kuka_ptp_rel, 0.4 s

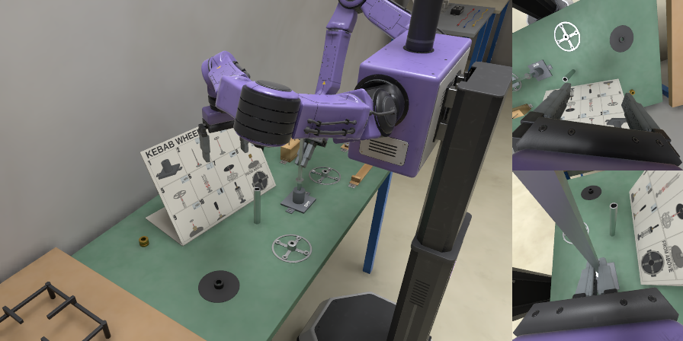R joints 121 9 23 126 110 -24 -6, 333 4 158, -1 70 -71, 100 2 0, 10. L joints 155 70 28 127 -45 -97 44, 398 303 325, 0 0 -100, 50 87 0, 94. Torso joints 813. Base. Camera -180 1020 865, 47 -69 -55, -83 -56 0

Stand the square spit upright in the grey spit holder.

R: PTP_REL {A1 -1.84, A2 -0.57, A3 -0.32, A4 -1.25, A5 1.03, A6 -0.64, A7 -1.30}
R: GRIP(0.6)
